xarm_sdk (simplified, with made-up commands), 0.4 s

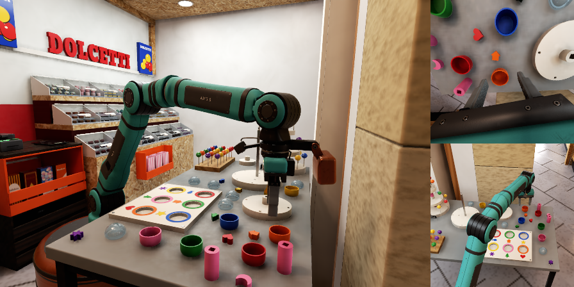R 954 -19 867, -1 0 -100, -51 86 1, 64. Camera 1222 -545 1101, -64 75 -15, 76 65 1
arm.set_servo_cartesian([954.3, -18.8, 866.6, 179.7, -0.3, -149.0])
arm.set_gripper_position(491)

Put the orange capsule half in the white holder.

arm.set_servo_cartesian([980.8, -18.1, 831.9, 179.7, -0.2, -149.8])
